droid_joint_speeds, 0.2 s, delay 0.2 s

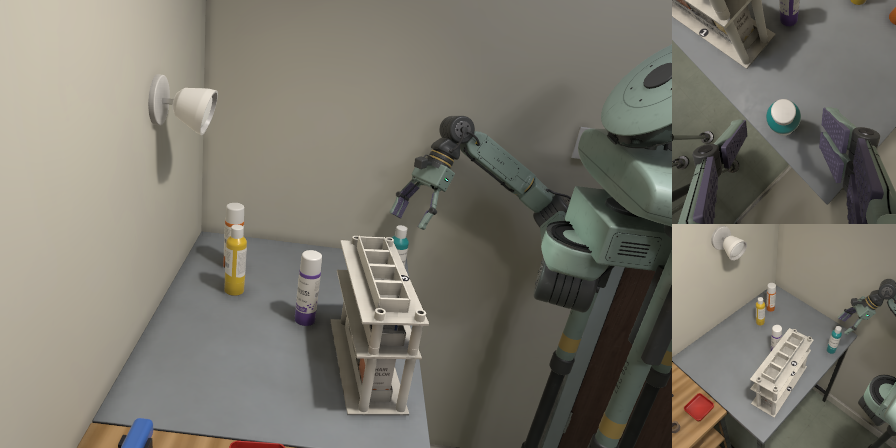R joints 109 87 -57 112 -61 98 -34, 529 -274 199, 35 36 -86, 71 -71 0, 74. Torso joints 601. Base. Camera 730 1084 800, -1 -90 -43, -99 -4 11

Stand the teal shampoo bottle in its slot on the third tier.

[0.05, -0.22, -0.28, 0.24, -0.32, -0.19, 0.03, 0.39, 0.000, 0.000, 0.000, 0.00]
